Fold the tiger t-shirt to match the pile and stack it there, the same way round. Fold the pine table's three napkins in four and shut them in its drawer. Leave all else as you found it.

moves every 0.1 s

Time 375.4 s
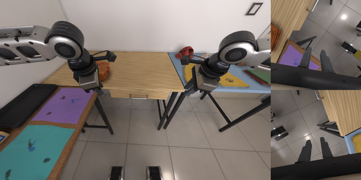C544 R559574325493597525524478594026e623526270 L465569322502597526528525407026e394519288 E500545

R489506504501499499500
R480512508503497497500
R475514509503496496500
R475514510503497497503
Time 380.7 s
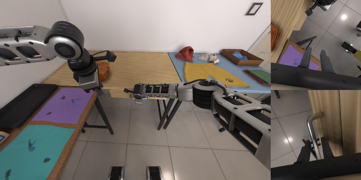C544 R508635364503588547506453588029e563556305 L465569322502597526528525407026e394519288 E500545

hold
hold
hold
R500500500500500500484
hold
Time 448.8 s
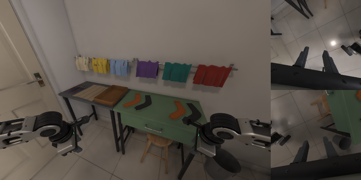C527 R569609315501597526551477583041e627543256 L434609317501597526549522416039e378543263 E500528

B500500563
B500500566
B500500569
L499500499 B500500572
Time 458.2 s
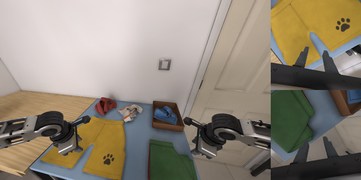C527 R570609315500597526551478583041e627543258 L435609317501597526549522416039e378543261 E500528

R500500500 B515499454
B512499462
R499500500 B509500472
L499500499 B506500482
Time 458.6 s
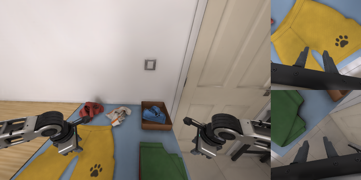C527 R570609315500597526551478583041e626543258 L435609317501597526549522416039e377543261 E500528

B503500491
R500500500 L499500499
hold
hold
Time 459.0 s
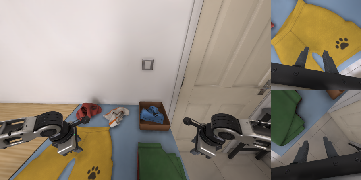C527 R570609315500597526551478583041e627543258 L435609317501597526549522416039e377543261 E500528

hold
hold
E492511
E477533
E463553
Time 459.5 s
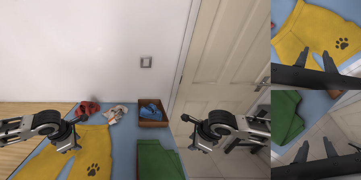C530 R567608317499597526549478584041e626542263 L432608315500597526552522417039e376542257 E498531

E460556
E472539
hold
hold
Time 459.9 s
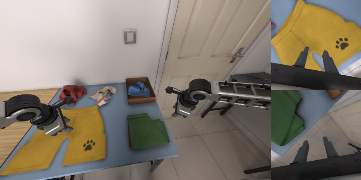C541 R555605327496597526537478590041e620538281 L421604307496597526562522425039e374538242 E490542

hold
hold
hold
hold
R495501509500505501500
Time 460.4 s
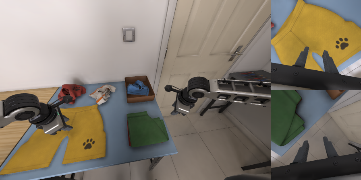C541 R554604328496597526537478590041e620538282 L421604306496597526563522425039e374538241 E490542

R490502517499509502500
R488503520499510503500
R489502520500511503500
R489502520500511503500
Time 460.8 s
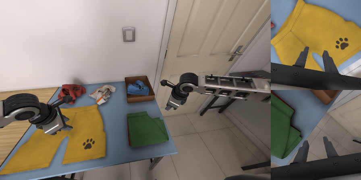C541 R549605337496597526552480583041e615540289 L421604306496597526563522425039e374538241 E490542

R489502520499511503500
R489503520499511503500
R488502520500511503500
R488502520500510503500
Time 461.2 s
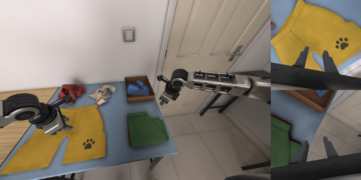C541 R544607345496597525566484573041e609542295 L421604306496597526563522425039e374538241 E490542

R489502520500510503500
R489502520500511503500
R489502520499511502500
R489503520499511502500e484500513
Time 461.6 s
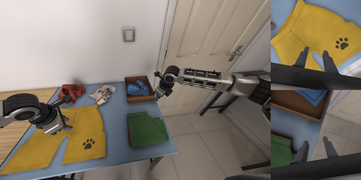C541 R539608354496597524578488562041e602545301 L421604306496597526563522425039e374538241 E490542

R489503520500511503500
R489502520500511503500
R489502519499511503500
R488502520500510503500
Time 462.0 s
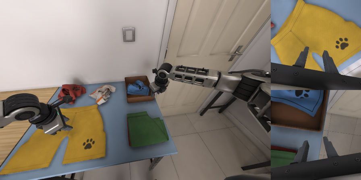C541 R534609363496597524588492548041e594545306 L421604306496597526563522425039e374538241 E490542

R488502520500510503500
R489502520500511503500
R489502520500511502500
R489503520499511502500
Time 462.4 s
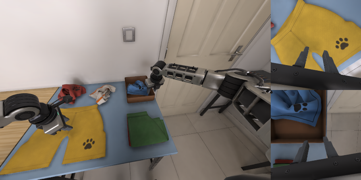C541 R529610372496597524594496533041e586547310 L421604306496597526563522425039e374538241 E490542

R489503520499511503500
R489502520500510503500
R490502518500510503500
R493501511
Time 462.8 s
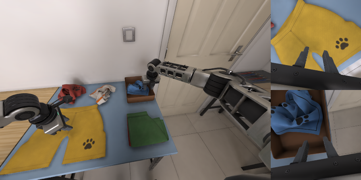C541 R525611380496597523598500518041e576549314 L421604306496597526563522425039e374538241 E490542

hold
R500500500501500500500
R501500500
R501502501
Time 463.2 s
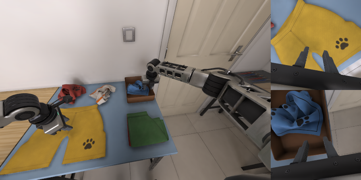C541 R524611380496597524598500518041e575549314 L421604306496597526563522425039e374538241 E490542

R499513504
R498525507
R499527508
R499522507
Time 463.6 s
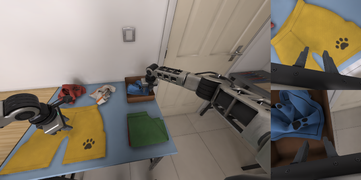C541 R524621383496597524598500518041e570553314 L421604306496597526563522425039e374538241 E490542

R499518505
R499514505
R499512504
R499510503
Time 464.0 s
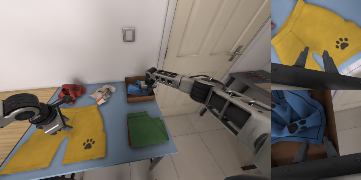C541 R524627385496597524598500518041e566556314 L421604306496597526563522425039e374538241 E490542

R499508503
R499507502
R500506501
R500506500
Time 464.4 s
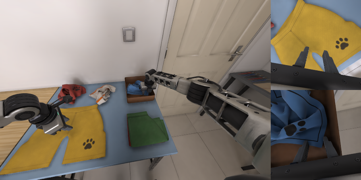C541 R524630386496597524598500518041e563557314 L421604306496597526563522425039e374538241 E490542

R500505500
R500503500
R500503500
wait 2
R500502501
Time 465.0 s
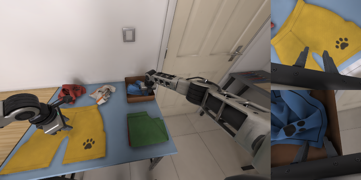C541 R523630386495597524598500518041e562558314 L421604307496597526563522425039e374538241 E490542

R500502501500500499497
R500502501
hold
hold
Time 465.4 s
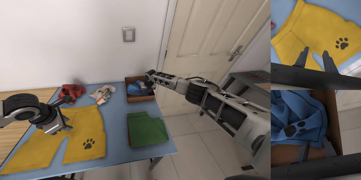C541 R523630386496597524598500518038e562558314 L421604306496597526563522425039e374538241 E490542

R501502500500500500495
hold
hold
R501502500499501499496
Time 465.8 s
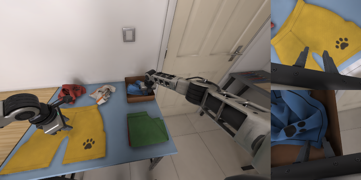C541 R523630386495597524598500518033e562558314 L421604306496597526563522425039e374538241 E490542

hold
R500502500500500500500
hold
R501502500500500500496
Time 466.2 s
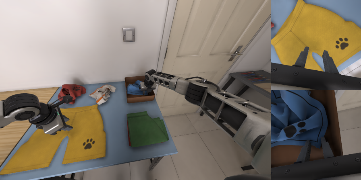C541 R523630386495597524598500518029e561558314 L421604306496597526563522425039e374538241 E490542

hold
hold
hold
R501502499500500499496
hold
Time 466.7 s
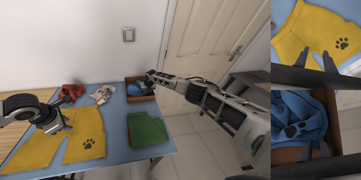C541 R523630386495597524598500518021e561558314 L421604306496597526563522425039e374538241 E490542

hold
R501502500
R501502500500500500495
hold
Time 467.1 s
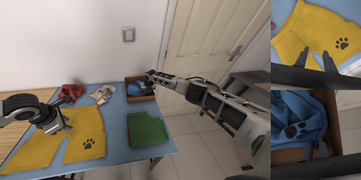C541 R523630386495597524598500518016e562558314 L421604306496597526563522425039e374538241 E490542

hold
hold
R501502499499500499496
hold
hold
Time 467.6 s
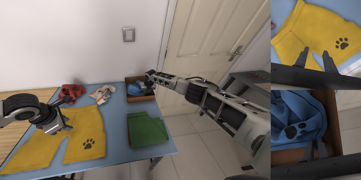C541 R523630386496597524598500518012e561558314 L421604306496597526563522425039e374538241 E490542

R501502500500500500500
R501502500500500500494
R501502500500500500494
R500502499500500500495
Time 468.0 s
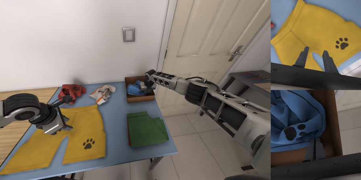C541 R523630387496597524598500518004e561558314 L421604306496597526563522425039e374538241 E490542

hold
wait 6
R501501500
R501500500
R501496500e501495503
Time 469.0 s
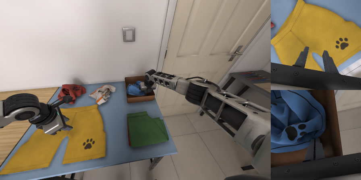C541 R523630386496597524598500518002e562558314 L421604306496597526563522425039e374538241 E490542

R500492500
R500488500
R500485500
R500483500
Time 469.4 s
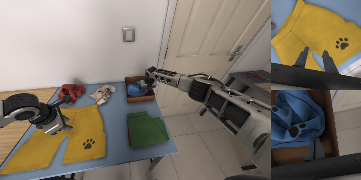C541 R523624386496597524598500518002e564555314 L421604306496597526563522425039e374538241 E490542

R500482499
R500485500
R500492500
hold
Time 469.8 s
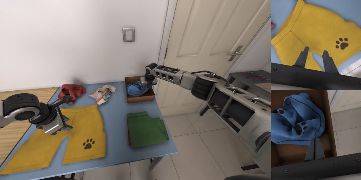C541 R523619386496597524598500518002e566552315 L421604306496597526563522425039e374538241 E490542

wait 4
R500501500
hold
hold
hold
R498492500502500500500
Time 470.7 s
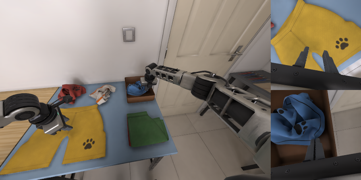C541 R523619386496597524598500518002e566552315 L421604306496597526563522425039e374538241 E490542

R496484500505500501500
R495480500506500501500
R496480501505500501500
R496480501505500501500
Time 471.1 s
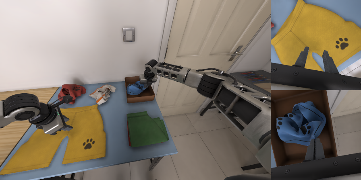C541 R521611386494594532598500518002e571550315 L421604306496597526563522425039e374538241 E490542

R495480500506500501500e510490500
R495480500506500501500e509490500
R495481501506500501500e507493500
R495481501506500501500e507492500
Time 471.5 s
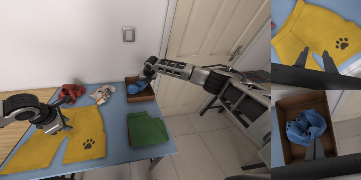C541 R519602386493591541598500518002e575546315 L421604306496597526563522425039e374538241 E490542

R496480501506500501500e506493500
R496480500505500501500e506494499
R495481500505500501500e505495499
R495480501506500501500e504494500
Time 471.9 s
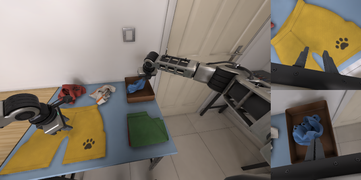C541 R517594387492587549598500517002e577543314 L421604306496597526563522425039e374538241 E490542

R495480501506500501500e504493500
R495480500506500501500e505494499
R495480500506500501500e505492499
R496480501506500501500e503493500
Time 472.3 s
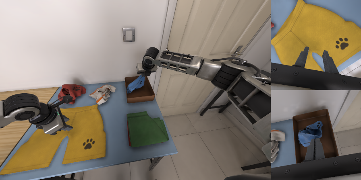C541 R515585387490582556598500517002e579540314 L421604306496597526563522425039e374538241 E490542

R496480501505500501500
R495480500505499501500
R495480500506500501500
R495481500506500501500
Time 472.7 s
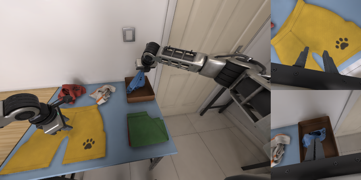C541 R513576387489577563598500518002e580538314 L421604306496597526563522425039e374538241 E490542

R495480501506500501500
R496480501506500502500
R496481500505500501500
R497488500503500501500
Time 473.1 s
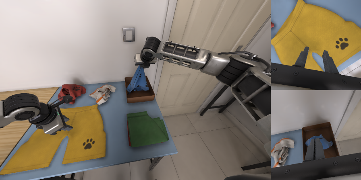C541 R511567387488571569598500517002e581536314 L421604306496597526563522425039e374538241 E490542

hold
hold
hold
hold
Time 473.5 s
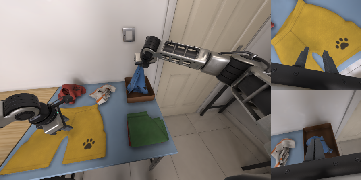C541 R511567387487571569598500518002e581535314 L421604306496597526563522425039e374538241 E490542

hold
hold
hold
hold
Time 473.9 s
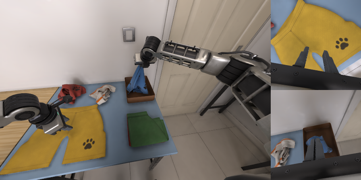C541 R511567387487571569598500518002e581535314 L421604306496597526563522425039e374538241 E490542

hold
hold
hold
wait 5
R498493500503500500500
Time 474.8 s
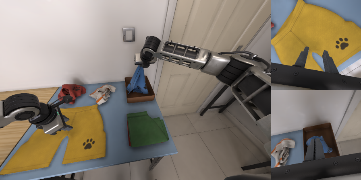C541 R511567387487571569598500518002e581535314 L421604306496597526563522425039e374538241 E490542

R496487500505500500500
R495484501506500501500e501492500
R494484501506500501500e500493500
R495484500506500501500
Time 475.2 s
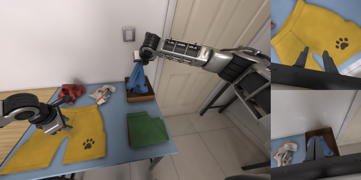C541 R509561387487565575598500518002e580533314 L421604306496597526563522425039e374538241 E490542

R495485500505500501500
R495485501506500501500
R494484500506500501500
R495484500506500501500
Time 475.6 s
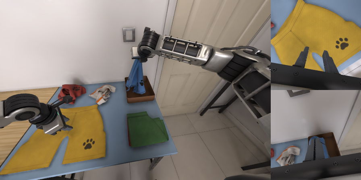C541 R506554387486558580598500517002e580532315 L421605306496597526563522425039e374538241 E490542

R495484500505500501500
R495485500505500501500
R494484500506500501500
R494484500506500501500
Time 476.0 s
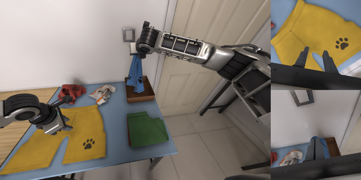C541 R504548387485551585598500517002e579531315 L421605306496597526563522425039e374538241 E490542

R495484500506500501500
R495484501506500501500e499493500
R496485501505500501500
R497491500503500501500
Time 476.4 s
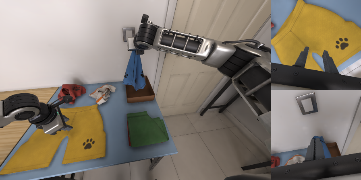C541 R502540388484543589598500517002e578528315 L421604306496597526563522425039e374538241 E490542

hold
hold
hold
hold
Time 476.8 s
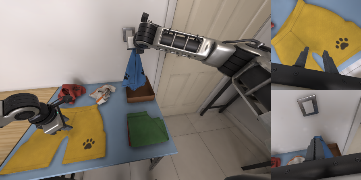C541 R502539388484542589598500517002e578528315 L421604306496597526563522425039e374538241 E490542

hold
hold
hold
hold
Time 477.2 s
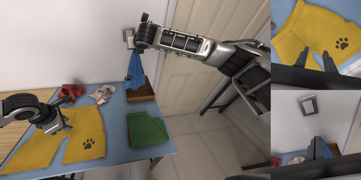C541 R502540388484542589598500517002e578528315 L421604306496597526563522425039e374538241 E490542

hold
hold
hold
hold
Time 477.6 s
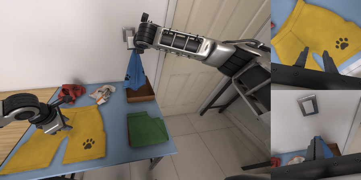C541 R502540388484542589598500517002e578528315 L421604306496597526563522425039e374538241 E490542

hold
hold
hold
hold
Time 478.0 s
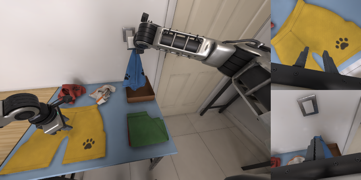C541 R502540388484542589598500517002e578528315 L421604306496597526563522425039e374538241 E490542

hold
hold
hold
hold
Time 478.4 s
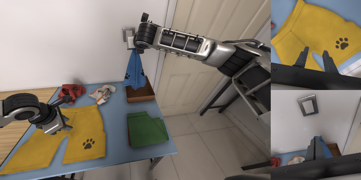C541 R502540388484542589598500517002e578528315 L421604306496597526563522425039e374538241 E490542

hold
hold
hold
hold
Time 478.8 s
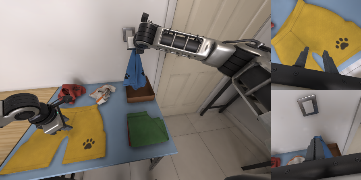C541 R502540388484542589598500517002e578528315 L421604306496597526563522425039e374538241 E490542

hold
hold
hold
hold
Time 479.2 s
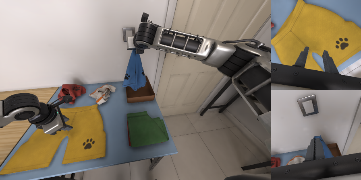C541 R502540388484542589598500517002e578528315 L421604306496597526563522425039e374538241 E490542

hold
hold
hold
hold
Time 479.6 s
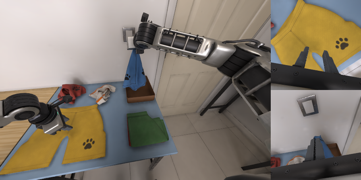C541 R502540388484542589598500517002e578528315 L421604306496597526563522425039e374538241 E490542

hold
hold
R500489498496501506500
R501477497492503513500
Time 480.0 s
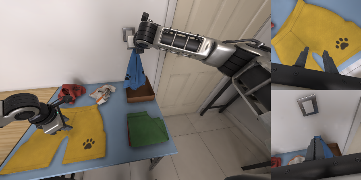C541 R502538387483544588599504517002e578528315 L421604306496597526563522425039e374538241 E490542

R501472496490504516500
R500473495491504516500
R500474494491503516500
R500476494490503516500
